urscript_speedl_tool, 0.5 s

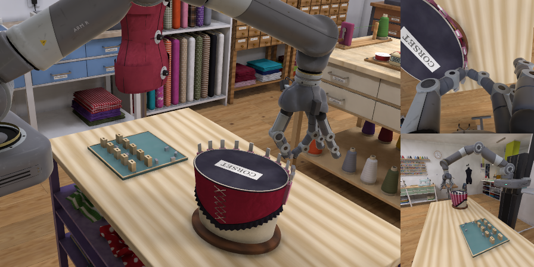R 245 501 996, -7 100 0, 95 7 30, 2, tips 0 -15 175, 30 100 175, 0 10 177, -30 108 171. Base. Camera 1520, 2 42 91, 100 -4 0

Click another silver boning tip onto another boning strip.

speedl(in_tool([-0.001, 0.000, 0.020, -0.02, -0.02, 0.00]), a=5)
rq_move(255)
set_thumb([0.000, 0.000, 0.000])
set_index([0.000, 0.000, 0.000])
set_middle([0.000, 0.000, 0.000])
set_ring([0.000, 0.000, 0.000])
set_base([0.000, 0.000, 0.000])
